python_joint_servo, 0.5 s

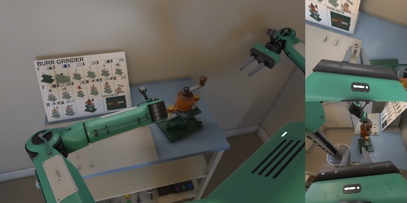R joints 92 48 -83 54 -32 106 -90, 663 -345 303, -30 83 -48, 94 34 0, 36. L joints 78 30 -87 107 34 -89 -92, 669 99 124, 70 12 -71, 18 -98 0, 26. Torso joints 586. Base. Camera 26 197 841, 69 -15 -71, -18 -98 3
right.servo_j([1.607, 0.833, -1.452, 0.938, -0.550, 1.848, -1.579])
right.gripper.move(0.036)
left.servo_j([1.365, 0.518, -1.516, 1.876, 0.596, -1.546, -1.601])
left.gripper.move(0.026)
torso.move(0.586)
base.move(0.000, 0.000, 0.000)

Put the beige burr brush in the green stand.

right.servo_j([1.607, 0.832, -1.452, 0.936, -0.550, 1.849, -1.580])
left.servo_j([1.329, 0.514, -1.540, 1.860, 0.551, -1.519, -1.582])
